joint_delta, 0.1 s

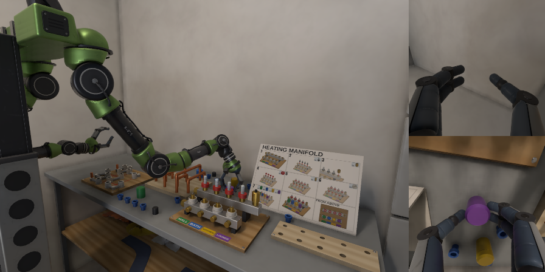R joints 21 28 77 -31 -83 -125, 605 -476 44, -1 5 -100, -21 98 5, 37, tips 0 -27 145, 12 26 146, -12 26 146. L joints 0 -50 142 1 -15 -1, 394 221 285, 88 0 47, 47 0 -88, 44, tips 0 31 145, 12 -30 147, -12 -30 147. Torso joints 645. Base. Camera -307 -941 481, 81 56 -17, 57 -82 0

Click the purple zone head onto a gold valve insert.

R500500501500499499482t500527490i500481494m500478493 L500500500500500500501t500500500i500500500m500500500
